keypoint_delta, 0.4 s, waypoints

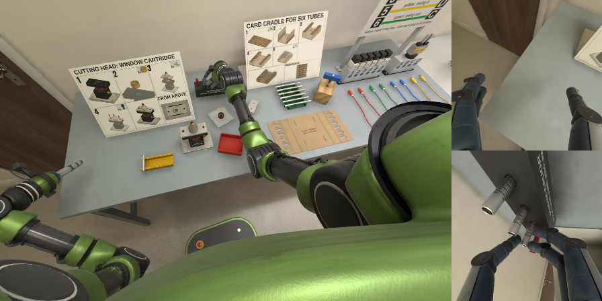R -95 660 730, -57 71 41, -15 41 -90, 15, tips 0 -18 148, 12 20 147, -12 8 143. L -593 632 219, -40 77 50, 77 -2 64, 126, tips 0 75 145, 12 -74 147, -12 -74 147. Base. Camera 755, 0 89 45, 100 0 0

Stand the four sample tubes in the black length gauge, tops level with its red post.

R499412433510488525477478509t500496498i500500500m500512503 L500500500501500500501500500 B500500500
